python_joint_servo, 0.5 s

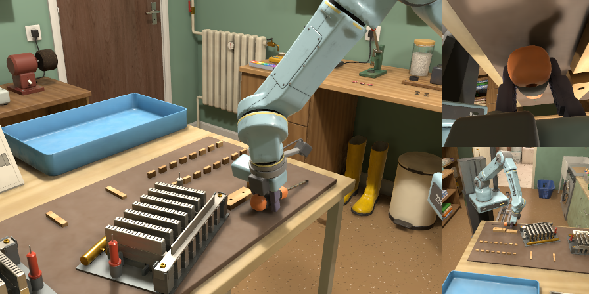R joints -17 46 -12 102 -15 50 -56, 547 41 32, -16 -20 -97, 79 -62 0, 32. Torso joints 584. Base. Camera 616 791 476, 4 -92 -40, -100 -5 1
arm.servo_j([-0.297, 0.810, -0.212, 1.776, -0.264, 0.880, -0.972])
arm.gripper.move(0.032)
torso.move(0.584)
base.move(0.000, 0.000, 0.000)

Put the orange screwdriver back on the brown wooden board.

arm.servo_j([-0.298, 0.821, -0.210, 1.773, -0.261, 0.869, -0.966])
arm.gripper.move(0.046)
